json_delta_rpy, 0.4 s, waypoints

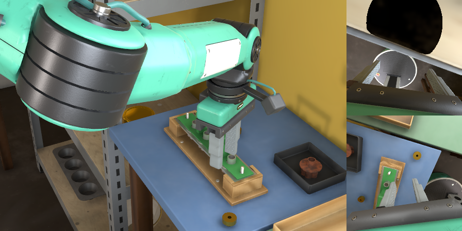R 503 -497 101, 1 0 -100, -97 -26 -1, 38. L 420 -51 157, 0 0 -100, 0 -100 0, 110. Base. Camera -30 -1025 666, 52 65 -55, 78 -62 0

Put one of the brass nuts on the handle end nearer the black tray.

{"right": {"position": {"x": -37.5, "y": -59.7, "z": -58.6}, "rotation": {"roll": -0.6, "pitch": 0.0, "yaw": 21.1}}, "left": {"position": {"x": 0.3, "y": 0.4, "z": -0.1}, "rotation": {"roll": -0.1, "pitch": -0.1, "yaw": 0.0}}}
